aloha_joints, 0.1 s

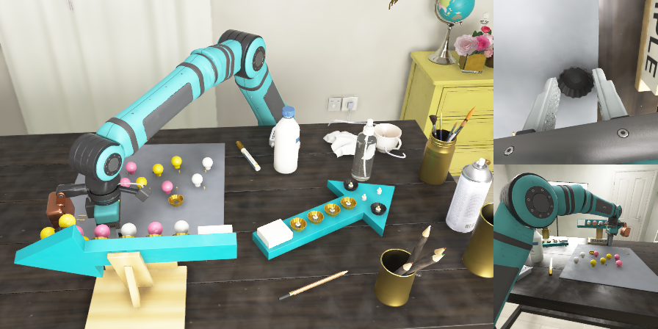R joints 12 27 68 0 84 48, 909 -178 38, 0 0 -100, 86 51 0, 38. Camera 1551 369 834, -75 -27 -60, -33 94 0
[0.206, 0.476, 1.193, -0.002, 1.470, 0.834, 0.35]

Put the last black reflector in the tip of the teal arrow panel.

[0.189, 0.445, 1.163, -0.002, 1.531, 0.852, 0.31]
